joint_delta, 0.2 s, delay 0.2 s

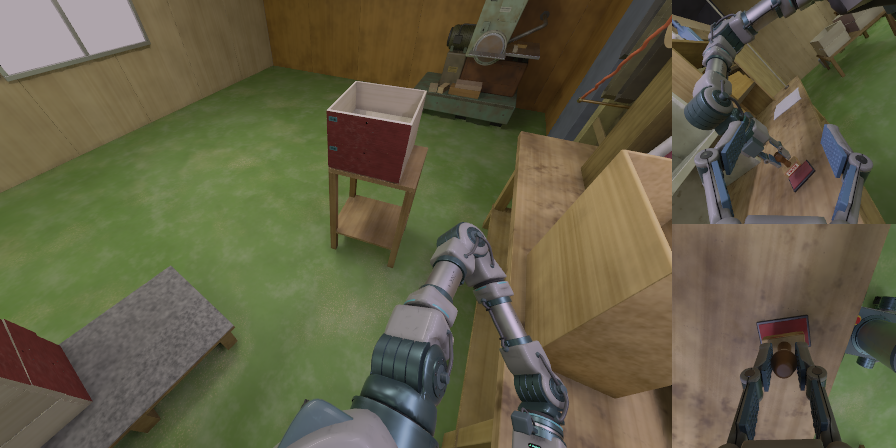R joints 111 12 -117 105 -82 74 -16, 428 -28 75, 6 -18 -98, -97 -24 -1, 24. L joints 37 86 -58 135 -3 42 -157, 289 139 213, -1 -100 1, -71 0 -70, 80. Torso joints 329. Base. Head 117 47. Camera -15 75 811, -31 60 -73, 89 46 0

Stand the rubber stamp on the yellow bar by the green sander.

R457512533491477534495491 L445492553493487503521500 T539 B500500500
